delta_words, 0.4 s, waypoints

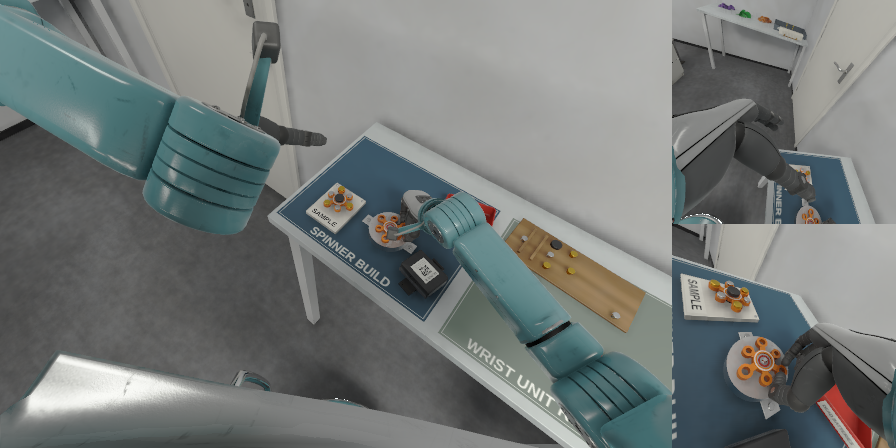R 149 604 392, -10 99 3, 2 -3 100, 6, tips 18 31 107, 19 59 108, 6 44 66. L -75 289 324, 48 59 65, 87 -29 -39, 96, tips 15 12 123, 21 -106 124, 4 -106 125. Base. Camera 626, 0 83 55, 100 0 0

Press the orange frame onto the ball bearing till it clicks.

R right 0 close 1t500500499m500500500 L tipaway 0 B500500500
